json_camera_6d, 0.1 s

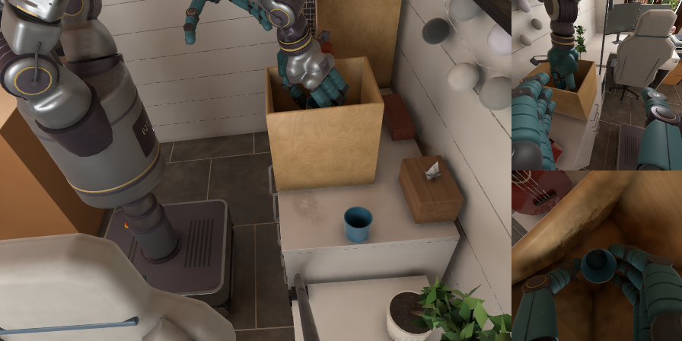R 183 -191 1131, 33 53 78, 74 37 -57, 64, tips 0 -45 232, 37 38 234, 0 48 235, -37 38 234. L -81 -429 1113, 30 88 -36, -95 30 -6, 202, tips 0 120 232, 37 -117 234, 0 -117 234, -37 -117 234. Camera 889, -13 -70 -70
{"right": {"position": [0.183, -0.191, 1.131], "rotation": [0.588, -0.763, 0.270, 0.736, 0.366, -0.569], "gripper": 0.064, "thumb": [0.000, -0.045, 0.232], "index": [0.037, 0.038, 0.234], "middle": [0.000, 0.048, 0.235], "ring": [-0.037, 0.038, 0.234]}, "left": {"position": [-0.081, -0.429, 1.113], "rotation": [-0.053, -0.358, -0.932, -0.952, 0.299, -0.060], "gripper": 0.202, "thumb": [0.000, 0.120, 0.232], "index": [0.037, -0.117, 0.234], "middle": [0.000, -0.117, 0.234], "ring": [-0.037, -0.117, 0.234]}}

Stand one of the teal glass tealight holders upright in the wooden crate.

{"right": {"position": [0.187, -0.165, 1.158], "rotation": [0.586, -0.766, 0.263, 0.734, 0.365, -0.573], "gripper": 0.049, "thumb": [0.000, -0.038, 0.231], "index": [0.037, 0.038, 0.233], "middle": [0.000, 0.035, 0.233], "ring": [-0.037, 0.037, 0.234]}, "left": {"position": [-0.081, -0.429, 1.113], "rotation": [-0.054, -0.358, -0.932, -0.953, 0.298, -0.059], "gripper": 0.202, "thumb": [0.000, 0.120, 0.232], "index": [0.037, -0.117, 0.234], "middle": [0.000, -0.117, 0.234], "ring": [-0.037, -0.117, 0.234]}}
